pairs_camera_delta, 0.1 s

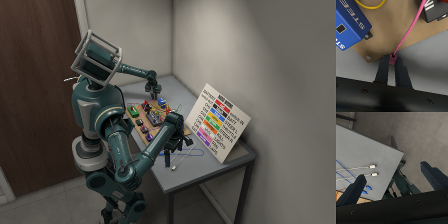R 28 205 1291, 0 82 57, -48 50 -72, 110. L -99 -103 2053, 7 69 72, -96 -16 24, 13. Base. Camera 1109, -1 -82 -57

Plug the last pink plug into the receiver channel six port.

R: position x=+0 y=+0 z=+1 | L: position x=-2 y=+2 z=+2 rotation rx=-0.1 ry=-0.1 rz=+0.3 grip=-13 | base forward=+0 left=+0 turn_left=+0.0
